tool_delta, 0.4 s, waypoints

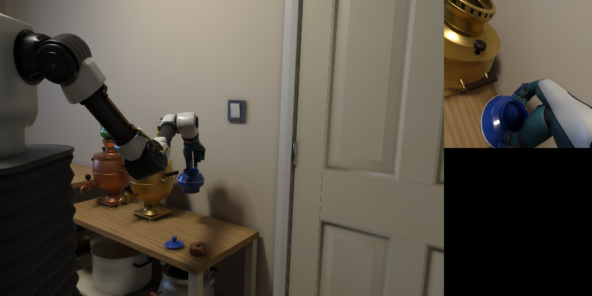R -119 288 1339, 2 100 0, 13 0 99, 57, tips 15 11 124, 24 83 125, 7 83 125, -10 42 56, -22 42 51. Base. Camera 525, 0 15 99, 100 -2 0

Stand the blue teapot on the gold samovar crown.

R535523382499500448485t501523497i499489499m500488498r500500500l501499501 B500500500
